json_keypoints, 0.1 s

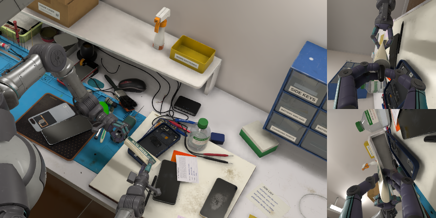R 452 86 93, 57 82 -5, -25 11 -96, 4, tips 0 -7 95, 8 6 96, -8 10 97. L 400 176 111, 55 -82 -19, -23 7 -97, 4, tips 0 9 84, 8 -8 85, -8 -6 85. Camera 66 -696 1295, 31 60 -74, 94 -31 13
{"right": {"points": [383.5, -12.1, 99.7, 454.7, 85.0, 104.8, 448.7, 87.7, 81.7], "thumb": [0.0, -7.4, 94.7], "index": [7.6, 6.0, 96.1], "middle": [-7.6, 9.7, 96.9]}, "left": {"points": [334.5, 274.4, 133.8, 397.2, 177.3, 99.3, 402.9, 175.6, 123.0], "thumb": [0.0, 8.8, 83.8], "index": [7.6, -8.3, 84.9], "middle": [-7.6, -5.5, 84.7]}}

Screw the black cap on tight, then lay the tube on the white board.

{"right": {"points": [383.4, -12.2, 99.8, 454.2, 85.2, 103.0, 449.2, 87.4, 83.8], "thumb": [0.0, 18.1, 76.0], "index": [7.6, -16.6, 80.4], "middle": [-7.6, -17.0, 78.8]}, "left": {"points": [334.4, 274.2, 133.5, 398.7, 177.8, 100.7, 401.6, 175.2, 120.3], "thumb": [0.0, -2.2, 75.8], "index": [7.6, 4.7, 76.9], "middle": [-7.6, 2.4, 78.6]}}
